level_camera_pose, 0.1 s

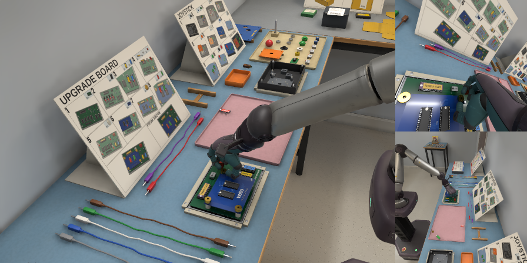R 53 665 758, 2 100 0, -63 1 78, 11, tips 17 29 106, 18 65 108, 6 44 68, -10 41 60, -22 40 54. Base. Camera 693, -2 57 82, 100 3 0
R513666440502600500437501578011t500500500i500500500m500500500r500500500l500500500 B500500500

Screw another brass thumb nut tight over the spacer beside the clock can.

R513666440501600500412501547011m500500506r500500504l500500503
